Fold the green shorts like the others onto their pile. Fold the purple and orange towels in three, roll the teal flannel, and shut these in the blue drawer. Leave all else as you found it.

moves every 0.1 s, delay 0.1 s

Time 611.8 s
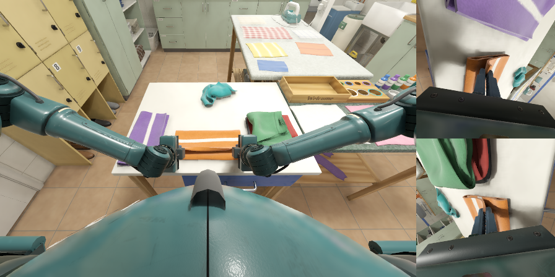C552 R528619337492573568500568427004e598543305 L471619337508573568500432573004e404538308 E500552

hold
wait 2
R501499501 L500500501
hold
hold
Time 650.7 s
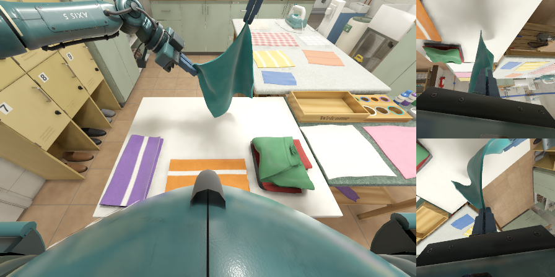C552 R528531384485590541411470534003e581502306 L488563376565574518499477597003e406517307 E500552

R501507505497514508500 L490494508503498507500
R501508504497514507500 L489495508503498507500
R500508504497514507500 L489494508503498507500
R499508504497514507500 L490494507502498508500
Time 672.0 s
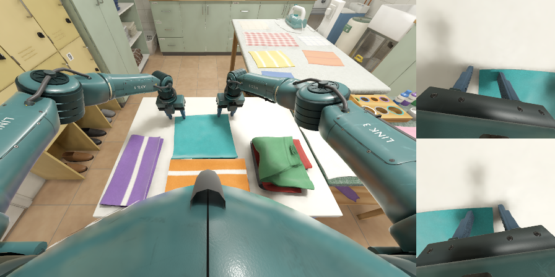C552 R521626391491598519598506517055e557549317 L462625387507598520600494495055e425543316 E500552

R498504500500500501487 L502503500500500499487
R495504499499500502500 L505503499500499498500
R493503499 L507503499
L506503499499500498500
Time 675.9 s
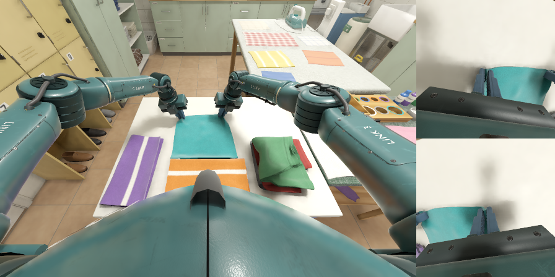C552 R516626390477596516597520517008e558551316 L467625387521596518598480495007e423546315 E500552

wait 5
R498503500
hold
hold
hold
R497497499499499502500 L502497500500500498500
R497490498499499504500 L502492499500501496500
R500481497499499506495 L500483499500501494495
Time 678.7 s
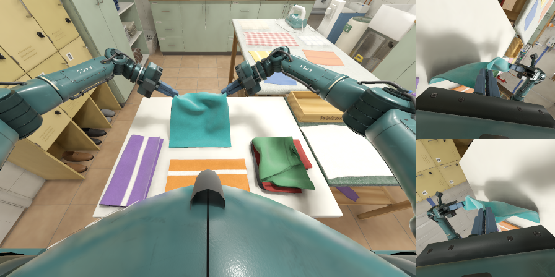C552 R515588380418558499557580483004e584550311 L468588379581558503557420520004e403547306 E500552

R500483495492504513500 L500483496492497487500
R500484495490504513500 L500484495491497488500
R500484494489503512500 L500484495490497488500e496502497
R500485494489503511500 L500485495489497488500
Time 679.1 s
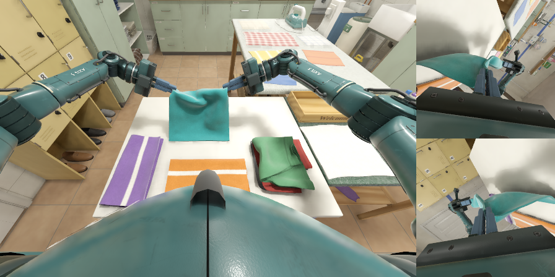C552 R514581378409542497541586469004e587553309 L468580377590543501541415533004e401549304 E500552

R500485495489503510500 L500485495489498489500
R501485495488503511500 L501485495489498489500
R500485495488503511500e507504494 L500485496489498489500
R500486495488503511500e507504495 L500486495489498489500
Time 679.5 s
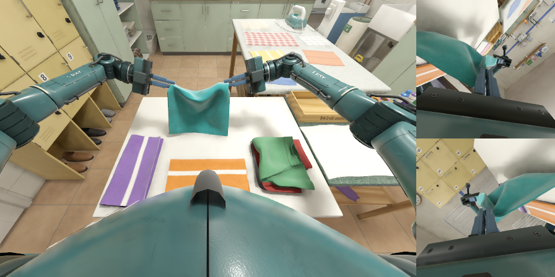C552 R515574376404527496526585454004e589555307 L469574375596528498525416547004e400550303 E500552

R501486495488503511500 L499486495488497490500
R501487495488503511500 L500487495488497490500
R500487495489503510500 L500487496489498489500
R500488495490503509500 L500489496490498490500
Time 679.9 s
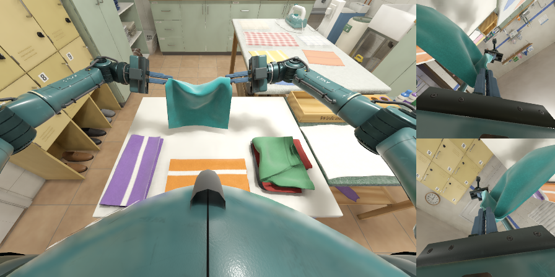C552 R515568373401512497511578439004e592557305 L468568373599513499511422561004e397552301 E500552

R501491496490503509500 L499490497491498491500
R501493497492502507500 L500492497492498493500
R500495498495502505500 L500495498494499495500
R500496499497501503500 L500497500497500497500
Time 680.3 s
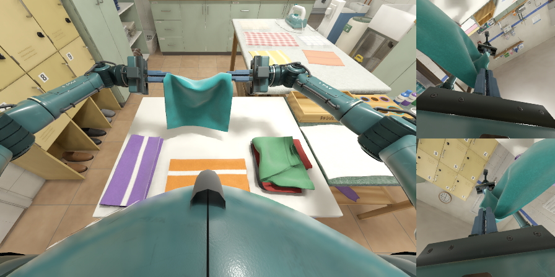C552 R515565372400501500501571429004e595560302 L468565372600501500501429571004e396555299 E500552

L500499500
hold
hold
hold
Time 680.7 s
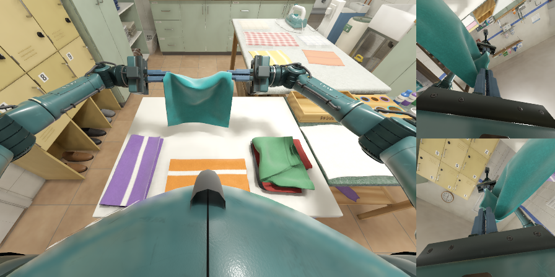C552 R515564372400499500499570428004e596561302 L468564372600500500500430572004e396555299 E500552

hold
hold
hold
hold
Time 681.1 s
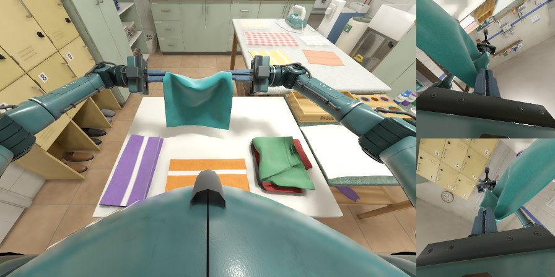C552 R515564372400499500499570428004e596561302 L468564372600500500500430572004e396555299 E500552

hold
hold
hold
hold
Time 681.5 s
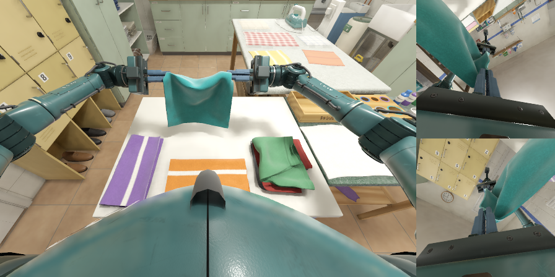C552 R515564372400499500499570428004e596561302 L468564372600500500500430572004e396555299 E500552

hold
hold
hold
hold
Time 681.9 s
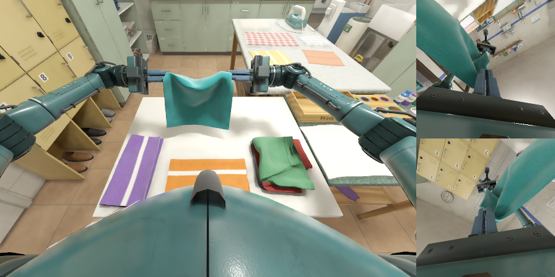C552 R515564372400499500499570428004e596561302 L468564372600500500500430572004e396555299 E500552

hold
hold
hold
hold
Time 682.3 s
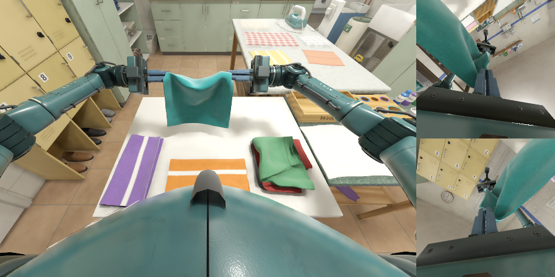C552 R515564372400499500499570428004e596561302 L468564372600500500500430572004e396555299 E500552

hold
hold
hold
hold
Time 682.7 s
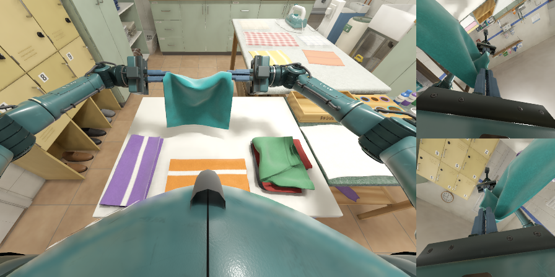C552 R515564372400499500499570428004e596561302 L468564372600500500500430572004e396555299 E500552

hold
hold
hold
hold
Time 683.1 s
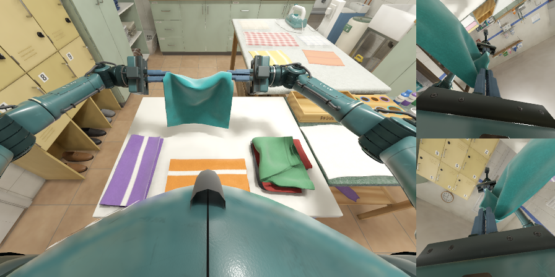C552 R515564372400499500499570428004e596561302 L468564372600500500500430572004e396555299 E500552

hold
hold
hold
hold
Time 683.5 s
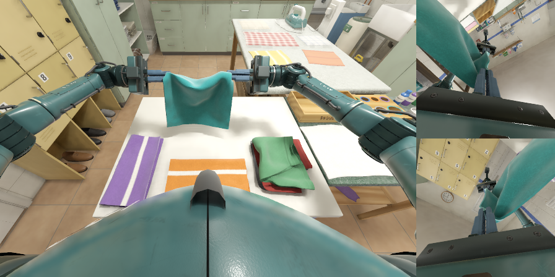C552 R515564372400499500499570428004e596561302 L468564372600500500500430572004e396555299 E500552

hold
R500500500498500500500 L500500500497499500500
R501500500495500500500 L499500500495499500500
R501500500491500500500 L499500499492500500500
R501500500489500500500 L499500499489500500500
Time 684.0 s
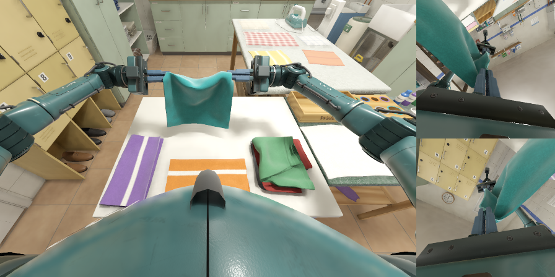C552 R515564372400499500499566425004e596561302 L468564372600500501499434575004e395555299 E500552

R501499500487500500500 L498500499487500500500
R502499499486500500500 L498499499485500500500
R502499499485499500500 L498499499485501500500
R502500499485499500500 L498499500485500500500e498494500
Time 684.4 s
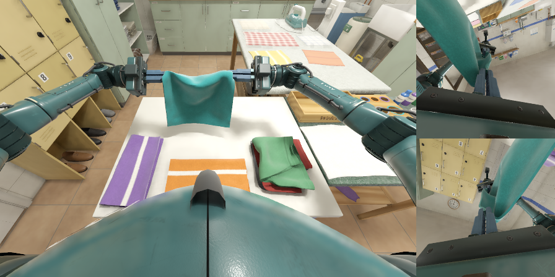C552 R515564371400499501499551414004e597560302 L468564371600500501499449586004e395555299 E500552

R502500500485499500500 L498500500485500500500
R502500500485500500500 L498500499485500500500
R502499500485500499500 L499500499485500500500
R502499499485500499500 L499499499485500500500
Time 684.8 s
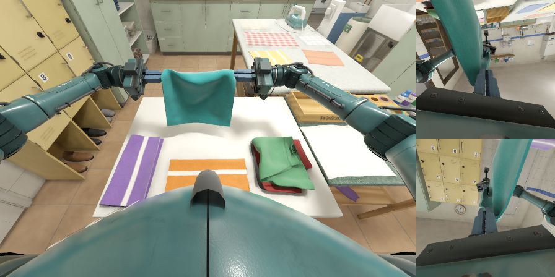C552 R516564371400500500500531405004e597559302 L467564371600500501499469595004e394553299 E500552

R502499499485499500500 L498499499485500500500
R502500499485499500500 L498500499485500500500
R502500500486500500500e502495501 L498500500486500500500
R502500500488500500500 L498500500488500500500
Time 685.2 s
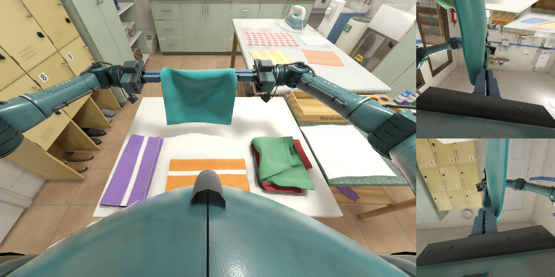C552 R517564371400500500500510401004e598557302 L466564371600500501499490599004e393552298 E500552

R502500499491500500500 L498500500491500500500
R501500500493500500500 L498500499493500500500
R501499500496500500500 L499500500496500500500
L499500500
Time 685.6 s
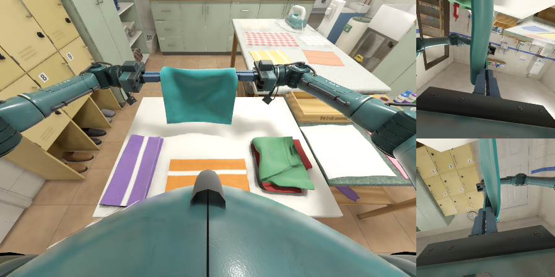C552 R517564371400500500500498400004e599556302 L466564370600500501499502600004e393551298 E500552

hold
hold
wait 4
L499500500499500500500
R501500500497500500500 L499500500497500500500
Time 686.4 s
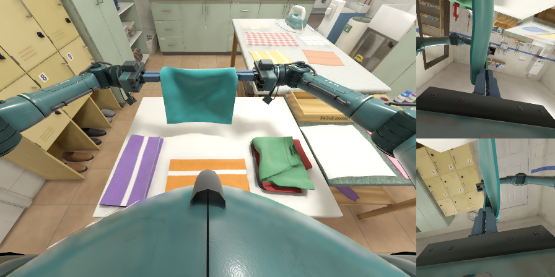C552 R517564371400500500500498400004e599556302 L466564371600500501499502600004e393551298 E500552

R501500500494500500500 L499500500494500500500
R501500500491500500500 L499500500491500500500
R501500500488500500500 L499500500488500500500
R501501500486500500500 L499500500486500500500
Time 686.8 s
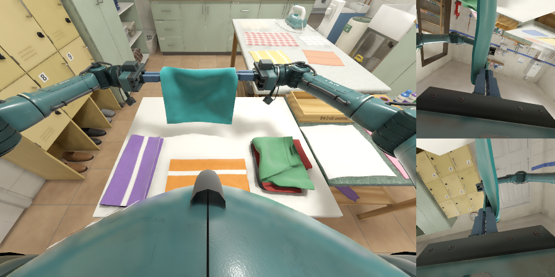C552 R517564371400500500500490400004e599555302 L466564370600501500499510600004e393551298 E500552

R501501499484500500500 L499500500485500500500
R501501499484500500500 L499500499484500500500e499494502
R501500500484500500500 L499500499483500500500
R501501500484500500500 L499501499483500500500
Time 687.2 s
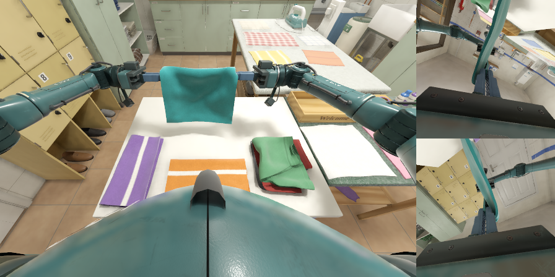C552 R517564370400500500500470405004e599554302 L466564370600501500500530595004e393550299 E500552

R501501500483500500500 L499501500484500500500
R501501499483499500500e501494501 L499501500484500500500
R501500499484499500500 L499501500484500500500
R501501500484500500500 L499501499483500500500
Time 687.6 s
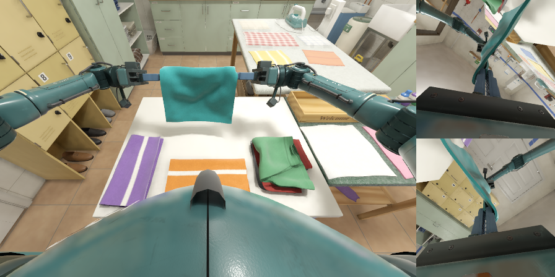C552 R517565370400500500500448414004e599553302 L466564370600501500499552586004e393548299 E500552

R501502500484500500500 L499501499483500500500
R501501500484500500500 L499501500484500500500
R501501500483500500500 L499501500484500500500
R501501499483500500500 L499501500484500500500
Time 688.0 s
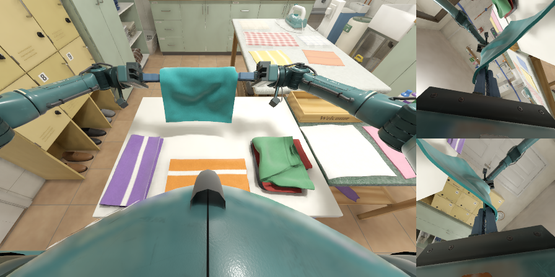C552 R517565370400500500500430428004e600552302 L466565370600501500499570571004e393548299 E500552

R501502499484500500500 L499501500483500500500
R501502500484500500500 L499502500483500500500
R501502500483500500500 L499502499484500500500
R501501500483500500500 L499502499484500500500e500495502
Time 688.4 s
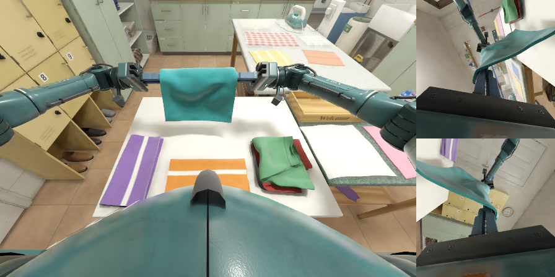C552 R518566370400500500500416446004e600551302 L466565370600500500500585553004e393547299 E500552

R501501500484500500500 L499501500484500500500
R501501500484500500500 L500501500483500500500
R501502500484499500500e500493500 L499502500483500500500
R501502499483499500500 L499502500484500500500
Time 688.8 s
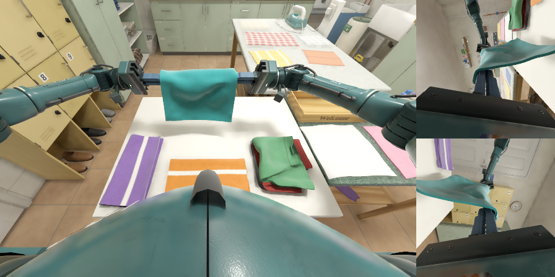C552 R518566370400500500500406467004e600550302 L466566370600500500500595533004e393545299 E500552

R501502500483500500500 L499502500484500500500
R501502500484500500500 L499502500483500500500
R501502500484500500500 L499502500483500500500
R500502500483500500500 L499502500484500500500
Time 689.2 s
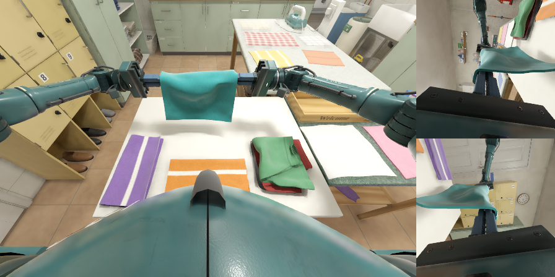C552 R518567370400500500500401490004e600548303 L466567369600500500500600510004e393545300 E500552

R500503500483500500500 L499503500484500500500
R501503499484499500500 L500503500484500500500
R501503499484499500500 L500503500483500500500
R501503500484500500500 L500502500483500500500
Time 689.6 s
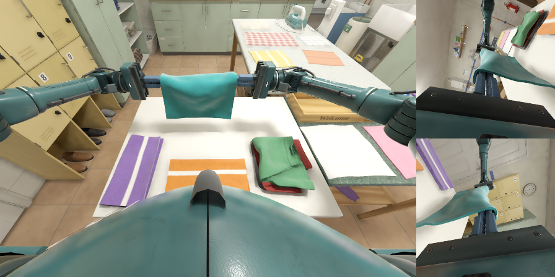C552 R518568369400500500500401513004e600548303 L466568369600500500500599487004e393545300 E500552

R501503500483500500500 L499502499484501500500
R501503500483500500500 L499503499484501500500
R500503500484500500500 L500504500484500500500
R500503500484500500500 L500504500483500500500e502495502
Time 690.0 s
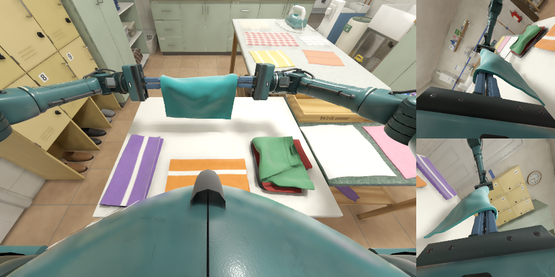C552 R518569369400500500500407536004e599548304 L466569369600500500500593464004e394545300 E500552

R501503500484499500500 L500503500483500500500e502496503
R501503500484499500500 L499503500484500501500
R501504500484500499500 L499504500484500501500
R501504500483500499500e500495500 L499503499484500500500
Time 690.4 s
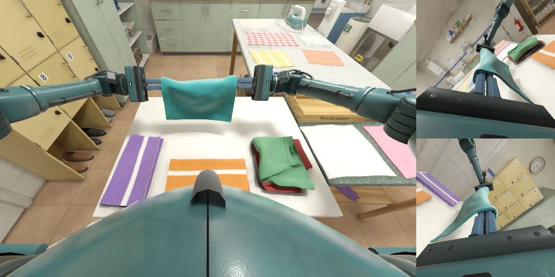C552 R518571369400499500500417556004e599547304 L466570369600500500500583444004e394543301 E500552

R501504500483500500500e499495501 L500504499483501500500
R501503500484500500500 L499504500483501500500
R501504500485500500500 L499504500484500500500
R501503500485500500500 L499504500486500500500
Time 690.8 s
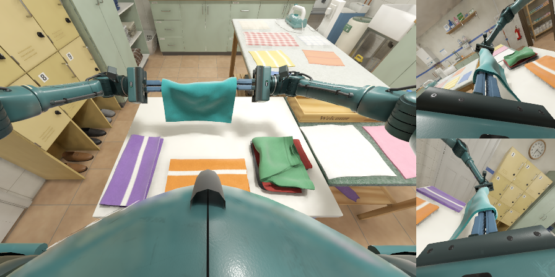C552 R518572369400500500500433574004e598546305 L466572369600500500500567426004e395543302 E500552

R500504500486500500500 L499504500487500500500
R500503500490500500500 L500503500489500500500
R501502500493500500500 L500502500492500500500
R501501499496499500500
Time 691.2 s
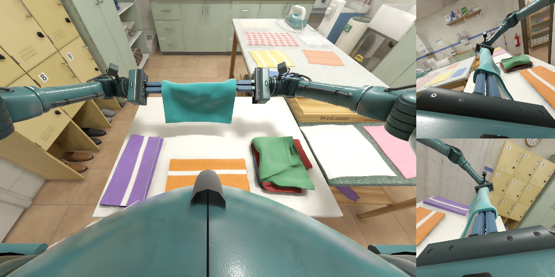C552 R518573369400500500500448585004e598545305 L466573369600500500500552415004e396543302 E500552

hold
hold
hold
hold
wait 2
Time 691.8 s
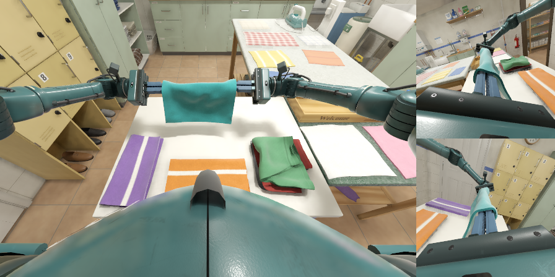C552 R518574369400500500500451587004e598545305 L466573369600500500500549413004e396543302 E500552

hold
R501500500499500500500 L499500499499500500500
R501501500497500500500 L499501499497500500500
R500501501494500500500 L499501500494500500500
R500502501491500500500 L500502500491500500500
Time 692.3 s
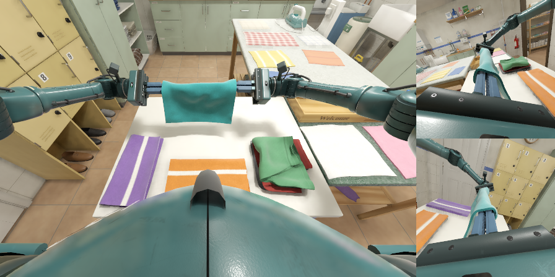C552 R518574369400500500500453588004e598545305 L466574369600500500500547412004e396543302 E500552

R501502500488500500500 L500502500488500500500
R501503500486500500500 L500503500486500500500
R501503500485500500500 L499503500485500500500
R500503500485500500500 L499503500484501500500
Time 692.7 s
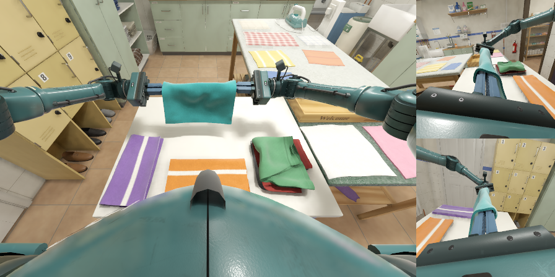C552 R518575369400500500500469595004e597545305 L466575369600499500501531405004e396543302 E500552

R500503500484500499500 L499503500484501501500e503496502
R500503500484500499500 L500503500484500501500
R500503500484500500500 L500503500484500500500
R500503500484500500500 L499504499484500500500
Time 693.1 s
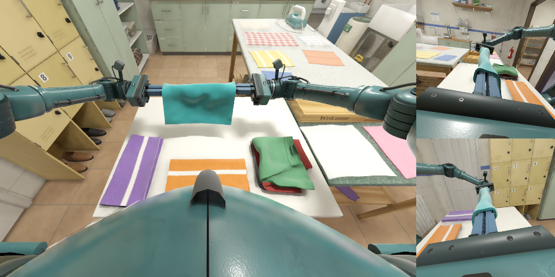C552 R517576369400500500500491600004e597545306 L466576369600500500500509400004e397543303 E500552

R500503500484500500500 L499504500484500500500
R501503500485500500500e497496503 L500503500484500500500
R501503500484500500500 L500503500484500500500
R500503500484499500500 L500503500484500500500
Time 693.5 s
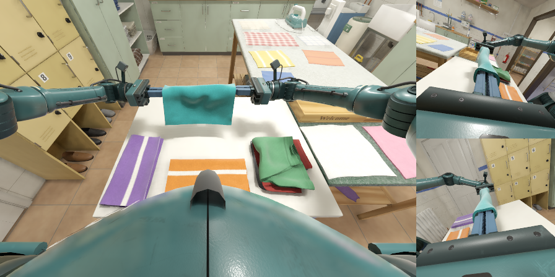C552 R518578369400500500501514599004e596544306 L466578369600500500500486401004e398543303 E500552

R500503500484499500500 L499503500484501500500
R500503500485500500500 L499503500484501500500
R500503500484500500500 L500503500484500500500
R501503500484500500500 L500503500484500500500
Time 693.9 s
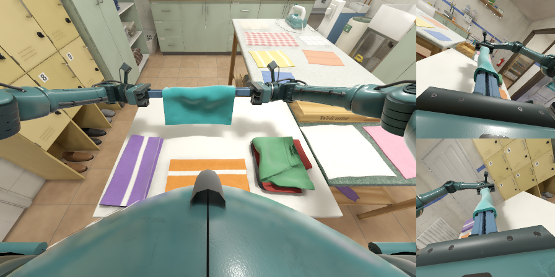C552 R517579369400500500500536593004e595544307 L466579369600500500500464407004e399543304 E500552

R501502500484500500500 L500503500485500500500e504495503
R500502500484500500500 L499503500485500500500
R500503500484499500500 L500502500484500500500
R500503500485499500500 L499503500484501500500e501505500
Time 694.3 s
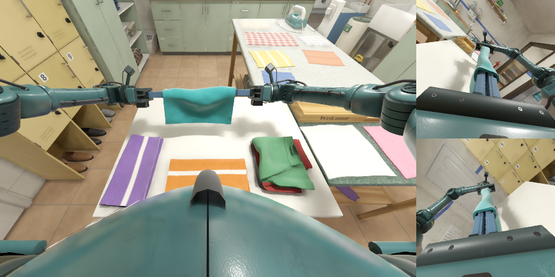C552 R517580369400500500500557582004e594543307 L466580369600500500500444417004e400542305 E500552

R500503500485500500500 L500503500484501500500
R500502500484500500500 L499503500484500500500
R501503501484500500500 L500503500484500500500
R500503501484500500500 L499503500484500500500
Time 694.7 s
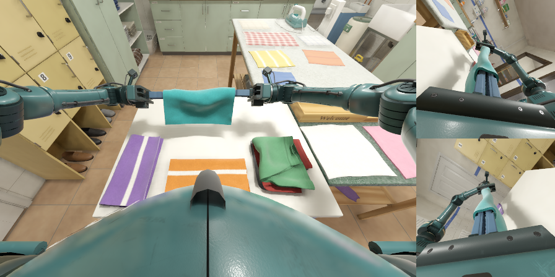C552 R517581369400500500500574568004e593543308 L466581369600500500500426432004e400543305 E500552

R500503501484500500500 L500503501484500500500
R500502500484500500500e496496503 L500503501484500500500
R501503500484500500500 L500503501484501500500e502505499
R500503501484499500500 L500503500484501500500
